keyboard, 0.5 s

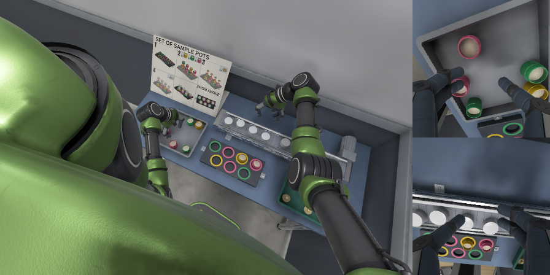R 281 776 475, 0 100 0, 97 0 -22, 50, tips 0 -34 145, 12 33 147, -12 33 147. L -160 862 445, 1 100 -1, 76 0 65, 53, tips 0 35 145, 12 -34 146, -12 -35 146. Base. Camera 928, 0 91 42, 100 0 0

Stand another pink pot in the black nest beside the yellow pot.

L> a29 f2 w12 q4
